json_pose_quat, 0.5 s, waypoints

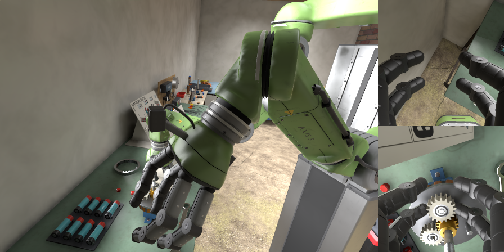R 528 -209 87, -1 0 -100, -74 67 0, 29, tips 18 -23 146, 18 23 147, -18 24 147, -18 -24 147. L 621 198 347, 57 0 -82, 0 -100 0, 39, tips 19 28 146, 18 -28 147, -18 -28 147, -18 28 146. Base. Camera 652 404 564, -32 -87 -36, -94 32 8
{"right": {"position": [0.528, -0.209, 0.087], "rotation": [0.003, 0.406, -0.914, 0.000], "gripper": 0.029, "thumb": [0.018, -0.023, 0.146], "index": [0.018, 0.023, 0.147], "middle": [-0.018, 0.024, 0.147], "ring": [-0.018, -0.024, 0.147]}, "left": {"position": [0.621, 0.198, 0.347], "rotation": [0.001, 0.955, 0.000, 0.297], "gripper": 0.039, "thumb": [0.019, 0.028, 0.146], "index": [0.018, -0.028, 0.147], "middle": [-0.018, -0.028, 0.147], "ring": [-0.018, 0.028, 0.146]}, "base": [0.000, 0.000, 0.000]}

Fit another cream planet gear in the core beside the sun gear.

{"right": {"position": [0.528, -0.209, 0.079], "rotation": [0.001, 0.410, -0.912, 0.001], "middle": [-0.018, -0.010, 0.132], "ring": [-0.018, 0.010, 0.132]}, "left": {"position": [0.620, 0.198, 0.347]}, "base": [0.000, -0.001, 0.000]}
